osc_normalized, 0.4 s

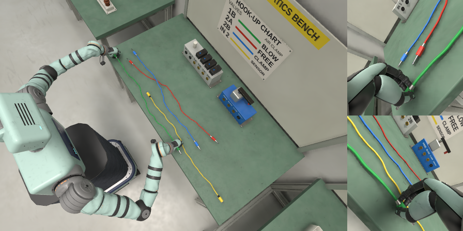R 524 -259 26, 5 -16 -99, 100 1 5, 10, tips 13 29 104, 20 51 105, 5 51 105. L 530 470 25, 5 16 -99, -100 2 -5, 9, tips 13 -29 104, 20 -50 105, 5 -51 105. Base. Camera 353 -391 1183, 22 25 -95, 82 -56 4

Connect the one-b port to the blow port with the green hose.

[0.019, 0.130, 0.208, 0.006, 0.015, 0.405, 1.00, 0.000, 0.000, 0.000, 0.000, 0.000, 0.000, 0.000, 0.000, 0.000, 0.015, -0.310, 0.209, -0.012, -0.002, -0.405, 1.00, -0.006, -0.004, -0.005, 0.000, 0.000, 0.000, 0.000, 0.000, 0.000, 0.000, 0.000, 0.000]
